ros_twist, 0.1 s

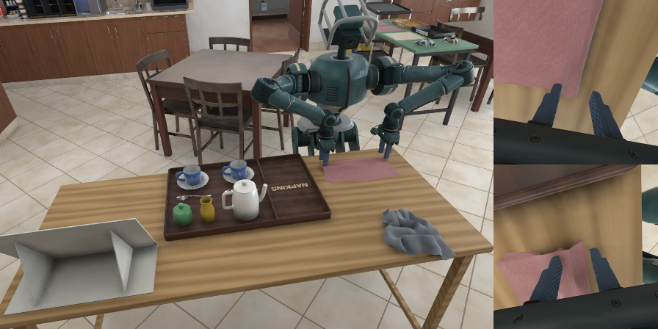R 304 -139 34, 0 1 -100, -100 -1 0, 40. L 299 147 37, -1 -1 -100, -100 -2 1, 40. Base. Camera 1500 -610 863, -83 9 -56, 13 99 -4

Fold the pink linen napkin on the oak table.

right_twist: {linear: {x: -0.001, y: 0.000, z: 0.051}, angular: {x: 0.00, y: 0.00, z: 0.00}}
right_gripper: {position: 0.040}
left_twist: {linear: {x: 0.000, y: 0.000, z: 0.050}, angular: {x: 0.00, y: 0.00, z: 0.00}}
left_gripper: {position: 0.040}
cmd_vel: {linear: {x: 0.000, y: 0.000}, angular: {z: 0.00}}
